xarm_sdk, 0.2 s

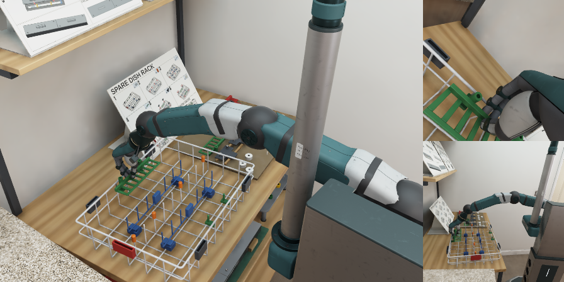R -44 761 118, 8 -6 -99, -22 97 -8, 3, tips 15 36 124, 23 54 125, 7 54 125. Base. Camera -662 -118 998, 61 53 -58, 66 -75 0
arm.set_servo_cartesian([-43.8, 760.7, 118.5, -175.4, 3.7, -167.2])
arm.set_gripper_position(25)
arm.move_thumb(14.5, 36.1, 123.7)
arm.move_index(23.3, 53.8, 124.6)
arm.move_middle(6.6, 54.0, 125.0)
base.move(0.0, 0.0, 0.0)

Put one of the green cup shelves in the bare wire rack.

arm.set_servo_cartesian([-43.9, 761.1, 112.2, -175.3, 3.7, -167.2])
arm.set_gripper_position(0)
arm.move_thumb(14.9, 48.5, 119.4)
arm.move_index(22.1, 48.1, 122.3)
arm.move_middle(6.0, 47.5, 121.7)
base.move(-0.2, 0.0, 0.0)
